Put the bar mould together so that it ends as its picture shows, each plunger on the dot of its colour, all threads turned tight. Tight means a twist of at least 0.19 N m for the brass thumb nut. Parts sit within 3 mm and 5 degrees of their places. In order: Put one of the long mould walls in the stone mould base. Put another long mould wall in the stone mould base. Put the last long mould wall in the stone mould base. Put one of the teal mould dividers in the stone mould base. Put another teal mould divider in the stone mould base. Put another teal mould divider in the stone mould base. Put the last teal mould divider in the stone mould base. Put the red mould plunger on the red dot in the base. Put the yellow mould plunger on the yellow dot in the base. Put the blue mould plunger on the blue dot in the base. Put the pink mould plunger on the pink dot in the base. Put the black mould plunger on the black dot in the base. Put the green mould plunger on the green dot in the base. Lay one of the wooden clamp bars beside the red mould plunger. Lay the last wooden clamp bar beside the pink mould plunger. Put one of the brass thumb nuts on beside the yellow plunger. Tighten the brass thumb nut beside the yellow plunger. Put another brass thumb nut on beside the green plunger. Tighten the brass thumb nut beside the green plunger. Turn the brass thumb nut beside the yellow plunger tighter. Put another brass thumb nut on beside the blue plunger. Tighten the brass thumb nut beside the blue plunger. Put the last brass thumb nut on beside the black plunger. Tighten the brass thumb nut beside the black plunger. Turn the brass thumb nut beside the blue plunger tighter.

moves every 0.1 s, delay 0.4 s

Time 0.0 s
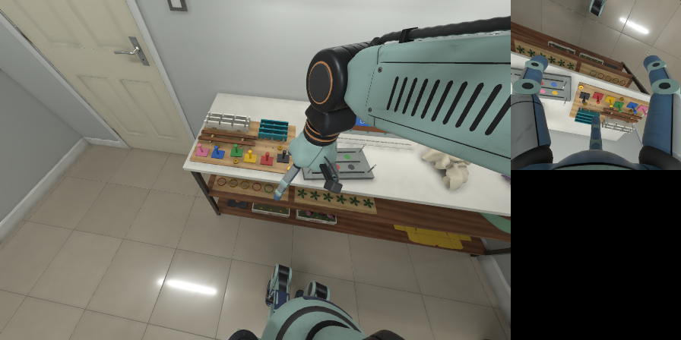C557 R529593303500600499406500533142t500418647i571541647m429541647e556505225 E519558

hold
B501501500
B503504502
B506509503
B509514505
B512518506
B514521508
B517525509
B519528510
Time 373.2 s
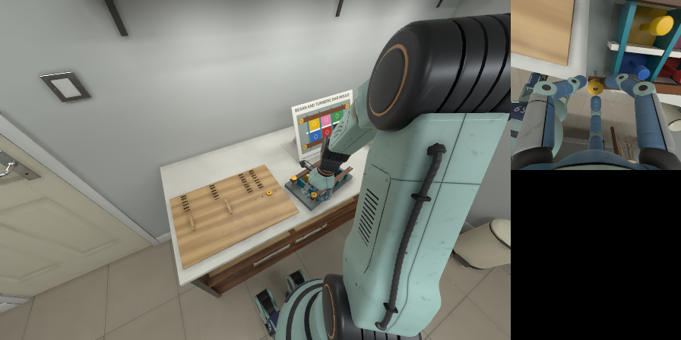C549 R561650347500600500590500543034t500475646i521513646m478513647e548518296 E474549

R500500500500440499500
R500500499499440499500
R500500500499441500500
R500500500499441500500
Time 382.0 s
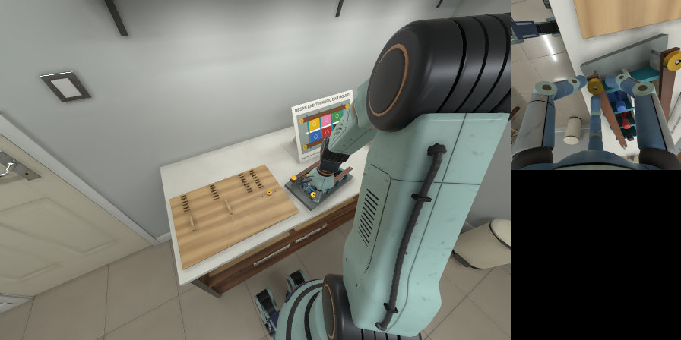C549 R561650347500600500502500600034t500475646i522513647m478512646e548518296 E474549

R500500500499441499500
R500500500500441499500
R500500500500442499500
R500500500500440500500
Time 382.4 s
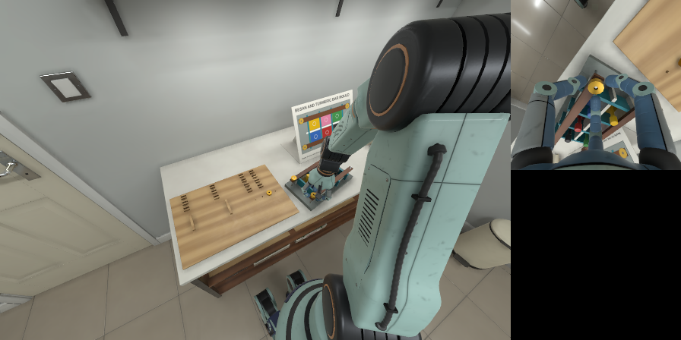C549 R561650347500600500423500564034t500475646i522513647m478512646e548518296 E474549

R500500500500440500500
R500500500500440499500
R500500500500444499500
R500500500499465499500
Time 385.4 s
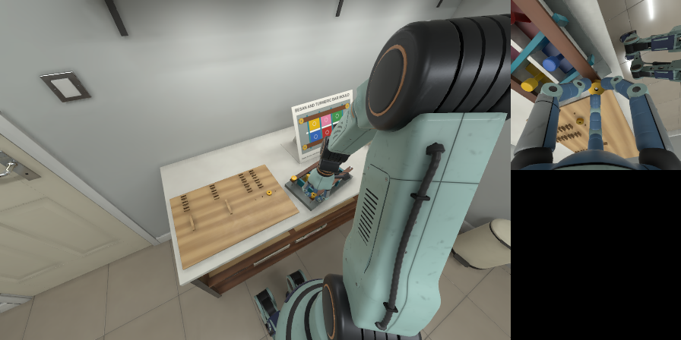C549 R561650347500600500449500414018t500484645i515508646m485508646e548518296 E474549

R500499500500560501500
R500499500501561501500
R500499500501560500500
R500499500500559500500
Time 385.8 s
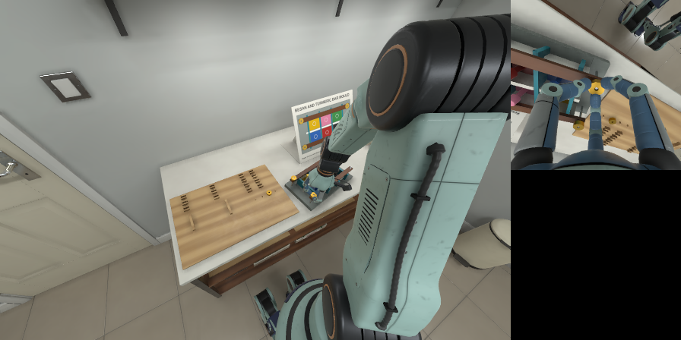C549 R561650347500600500403500474018t500484645i515508646m485508646e548519296 E474549

R500499501500560501500
R500499501501560501500
R500499501501560500500
R499499501500560500500
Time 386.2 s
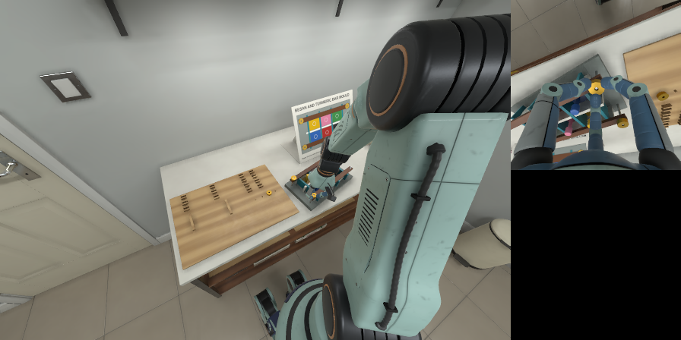C549 R561650347501600500420500560018t500484645i516508646m485508646e548518296 E474549

R500499501501561501500
R500499501501561501500
R500499501501559500500i471485480m526488482
R500499501500560500500
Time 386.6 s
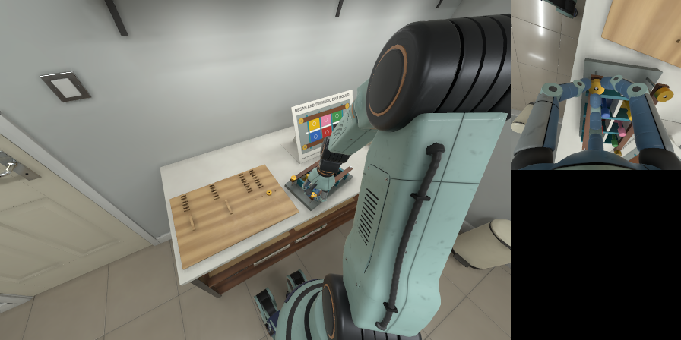C549 R561650347501600500496500600018t500483646i516508646m485508646e548519296 E474549

R500499501501559501500
R501499501501560500500
R501499501500560500500
R501499501500560500500
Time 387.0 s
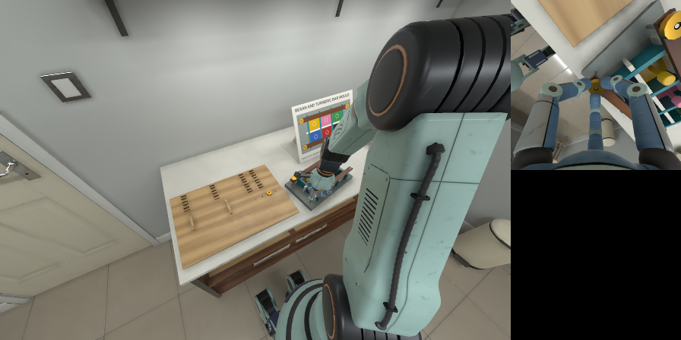C549 R561650347500600500576500565018t500483645i515508646m485508646e548518296 E474549

R501499501501560500500
R501499501501559500500
R501499501501560501500
R501499501501560501500
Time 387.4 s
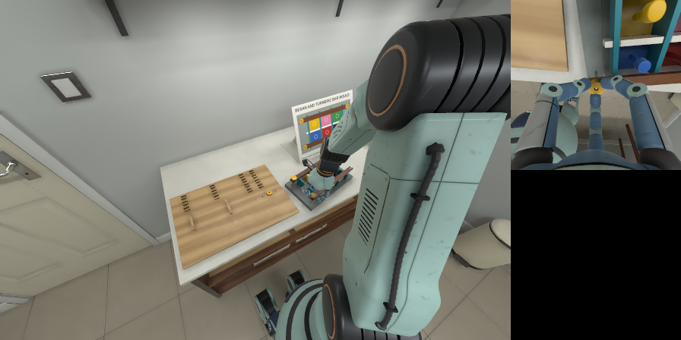C549 R561650347500600500598500481018t500483645i515508646m485508646e548519296 E474549

R501499500500560500500
R501499500500546500500
R501499500500523500500
hold
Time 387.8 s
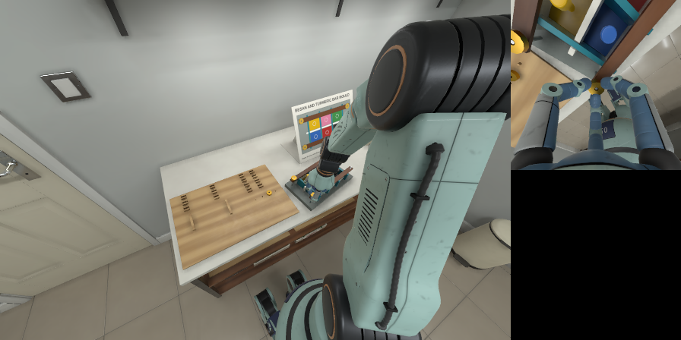C549 R561650347500600500547500412018t500484645i515508646m485508646e548518296 E474549

hold
R501498500500500500500t500516492i477488486m521491487
Rt500505498i492496497m508497497
R501497500t500499500i501500500m499500500
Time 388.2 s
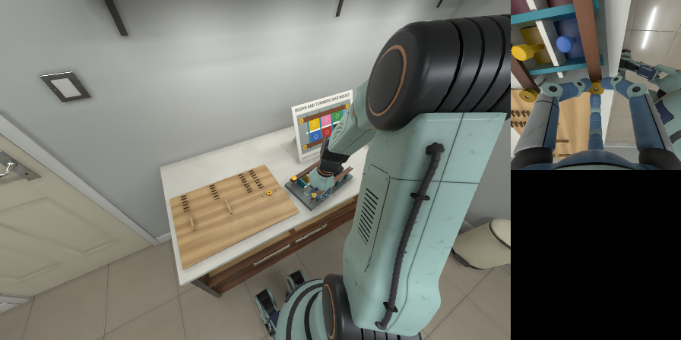C549 R561650347500600500496500400018t500484645i515508646m485508646e548519296 E474549

R500494500500499500500t500497500i503501500m498501500
R497486501500495500500t500496499i504502499m497502499
R491478502500489500500t500491500i507505499m493505499
R478480505500475500500t500493501i506504500m494504500
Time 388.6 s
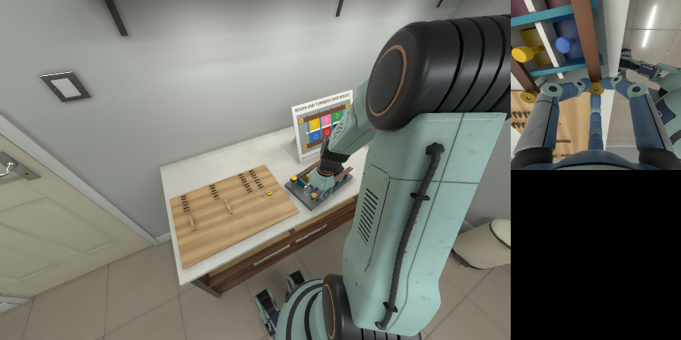C549 R561650347500600500495500400020t500483646i516509647m484509646e548518296 E474549

R466486510500460500500m496503501
R459492513499452499500t500498501
R458498512499451500500
R459500511500451500500
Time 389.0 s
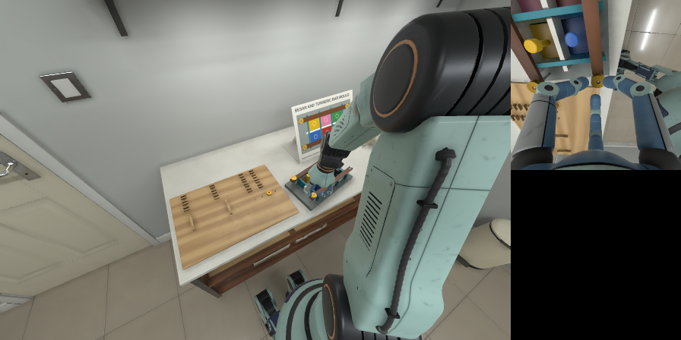C549 R558643348500600500508500400033t500476646i521512646m479512646e546516291 E474549

R460501512500452501500
R459502512500452501500
R460505512500452500500
R464517510500458500500
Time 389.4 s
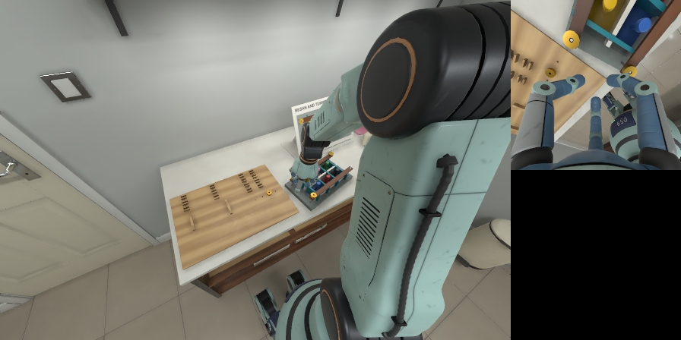C549 R541640353501600500571499430039t500473647i524514646m476514647e541517292 E474549

R471530508500466501500
R483534505500479501500
R494529502
R500522500500499501500
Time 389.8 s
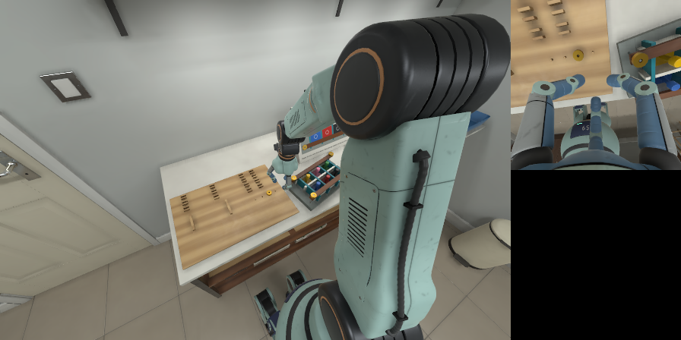C549 R523642357501600500600499494039t500473647i524514646m476514647e535520297 E474549

R501515499
R501508500
hold
R500500500
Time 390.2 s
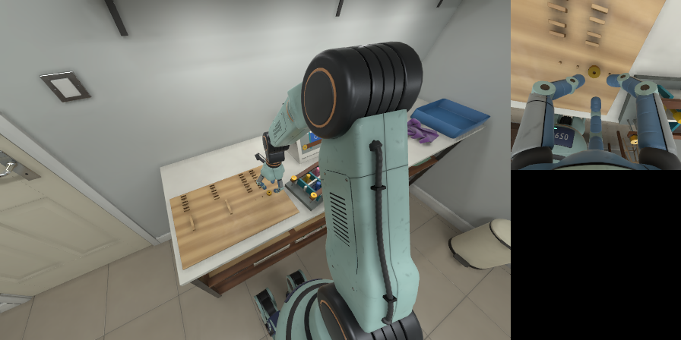C549 R517655359501600500598499520039t500473647i524514646m476514647e531527306 E474549

hold
hold
R498508501
R496516503500499500500
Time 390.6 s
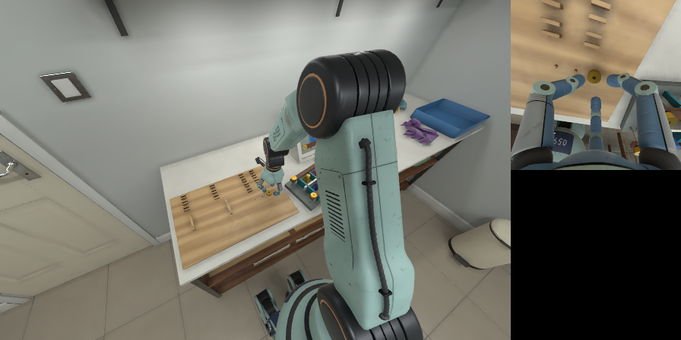C549 R517658359500600500598500520039t500473647i524514646m476514647e531528307 E474549

R497518503
R499514501
R500508499
hold
hold
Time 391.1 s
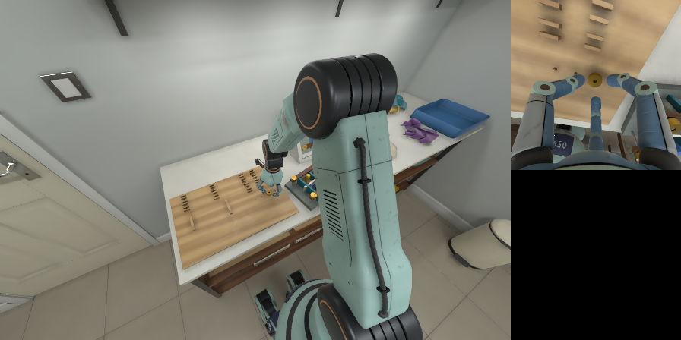C549 R516663360500600500598500520039t500473647i524514646m476514647e529531311 E474549

hold
Rt500506500i496498500m504497500
hold
Rt500506500i496498500m505497500
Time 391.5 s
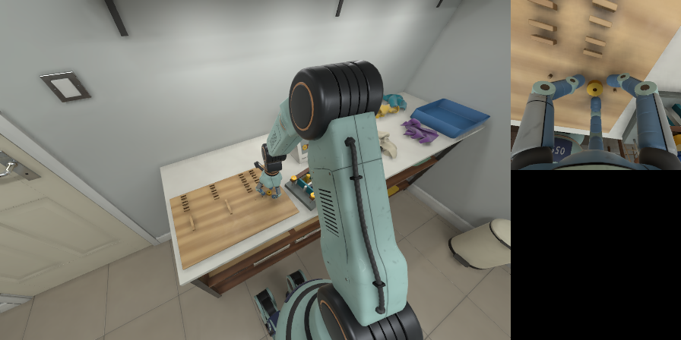C549 R516666360500600500598500520039t500473647i524514646m476514647e529532312 E474549

Rt500506500i496498500m505498500
Rt500506500i496498500m505498500
Rt500506500i496498500m505497500
Rt500500499i496498500m502498500
Ri499499500m500500499
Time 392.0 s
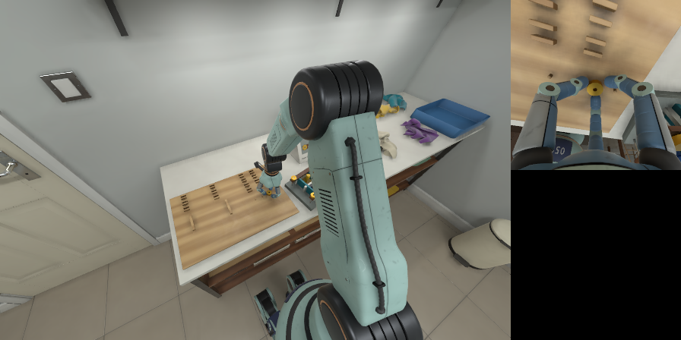C549 R516666360500600500598500520026t500480647i519511646m482511647e529532312 E474549

Rt500507497i496497498m506496497
Rt500512496i491495495m512493494
Rt500513495i489494494m513492493
Rt500510496i491495496m510494495
R500492500i492495496m510493495
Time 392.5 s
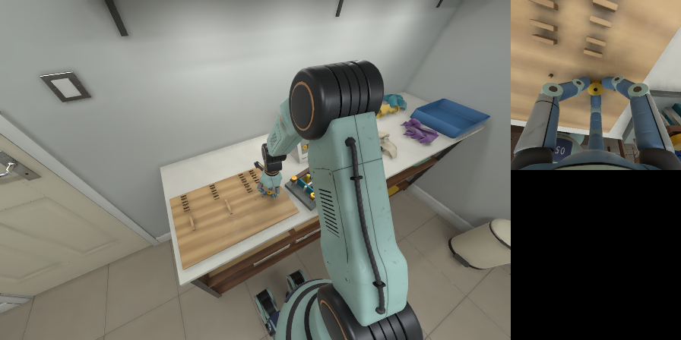C549 R516666360500600500598500520022t500481647i516509647m483510647e529532312 E474549

R500478500
R501461501500499500500
R503446501500497500500
R513446504500486499500
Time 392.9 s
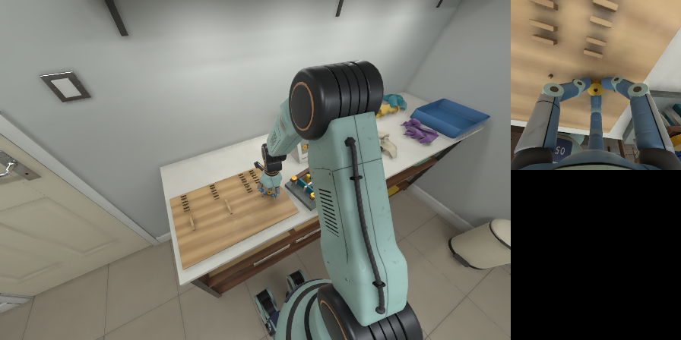C549 R516665360500600500598500520020t500483647i516509646m485509647e529531311 E474549

R529459508500469499500t500511496i489494495m512492494
R541477511499456499500t500512495i488493494m513491493
R546491513499451499500t500513494i487493493m514490492
R548498513499448499500i488492493
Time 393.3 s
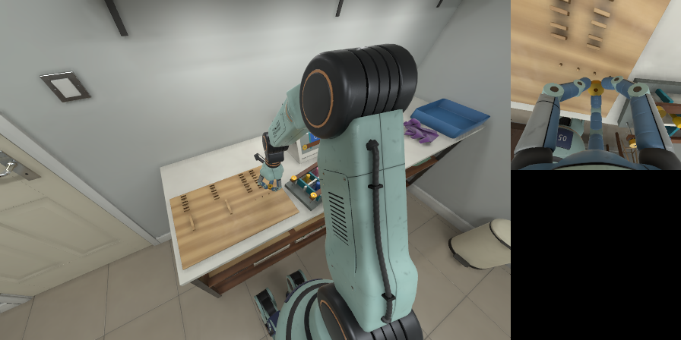C549 R517647360500600501597500525020t500483647i516509646m485510647e534522299 E474549

R548500513500448499500
R549500513500448499500
R548500513500449499500
R547500513500448499500
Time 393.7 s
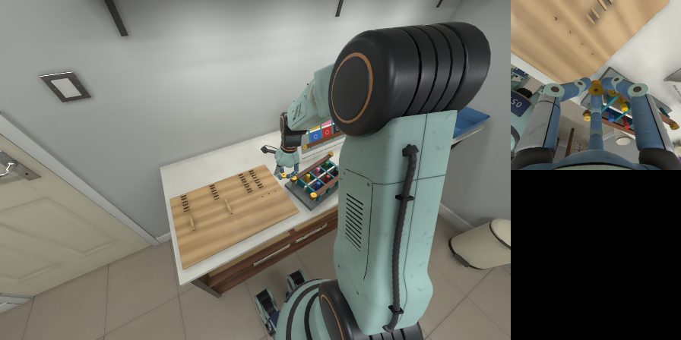C549 R534638365500600500562500578019t500484647i515509646m484510647e540521299 E474549

R547500513500448499500
R547500512500449499500
R548500512500447499500
R548500513500447498500
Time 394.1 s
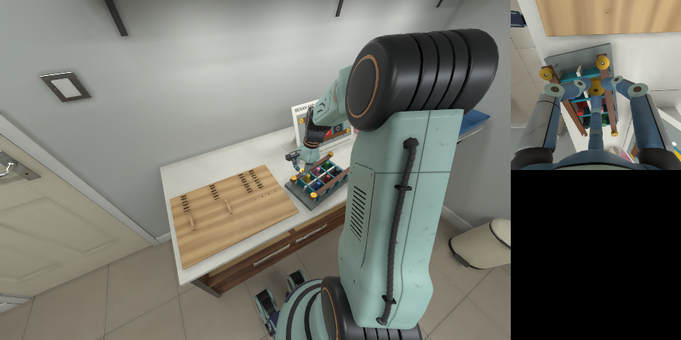C549 R555638371499600500489500599019t500484647i515509646m484510647e548523304 E474549

R548500513500447498500
R548500513500448499500
R548500512500448499500
R548501512500448499500
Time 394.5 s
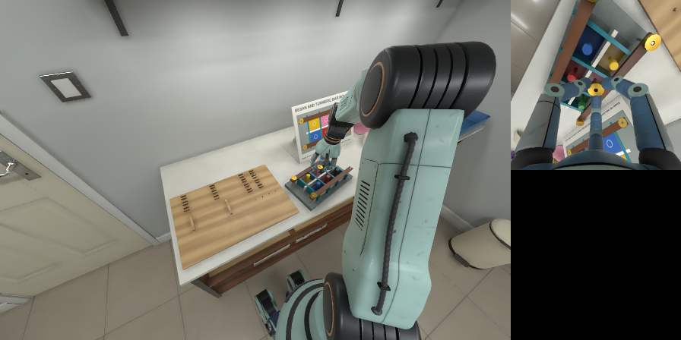C549 R575638377499600500423499564019t500484647i515509646m484510647e556527309 E474549

R547501512500449499500
R543504512500453499500
R535510510500460499500
R524515506500473500500
